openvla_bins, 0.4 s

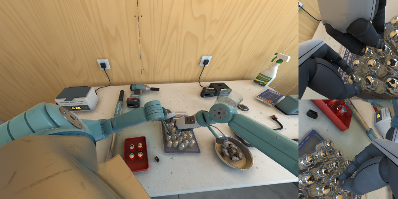R 160 157 513, 4 55 83, -99 -10 11, 0, tips 13 39 124, 18 48 125, 6 43 69. L 100 136 565, -1 70 71, -70 50 -50, 11, tips 16 -29 124, 16 -65 126, 6 -45 62. Base. Head 45 43. Camera 533, 0 -73 -68

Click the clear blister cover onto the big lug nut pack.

146 113 91 128 128 128 28 127 106 131 124 155 133 128 128 132 128 126 126 128 128 128 0 128 128 128 128 128 128 128 128 128 128 128 128 128 128
